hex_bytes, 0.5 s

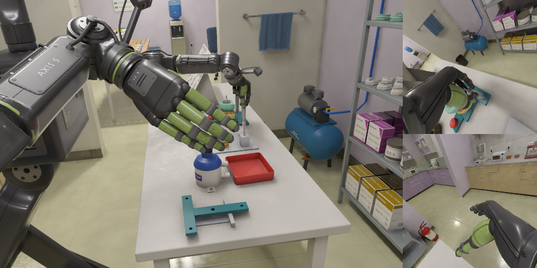R 8 169 444, 70 66 28, 36 0 -93, 96, tips 15 -12 123, 21 106 124, 4 106 125, -13 107 122, -28 104 102. L 150 403 1182, 1 100 6, -46 6 -88, 9, tips 22 -35 124, 22 -61 125, 0 -58 125, -10 -42 62, -21 -40 56. Base. Camera 497, -2 41 91, 100 6 0

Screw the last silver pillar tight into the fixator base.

800800800800800800000800800800800800800800800800800800800800800800800800800800800800FFF7A67AC7EB7F78687E281A82A7ED800800800800800800800800800
